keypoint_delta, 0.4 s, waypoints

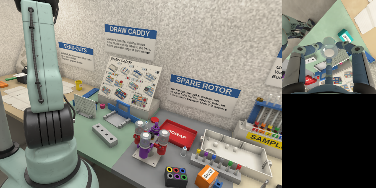R -468 405 777, -1 100 1, 16 0 99, 41, tips 0 -28 146, 26 15 146, -24 14 146. Base. Camera 1474, 4 44 90, 100 -8 0

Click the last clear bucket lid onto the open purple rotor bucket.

R641484535503500514498501485t500521491i474485486m525485486 B500500500
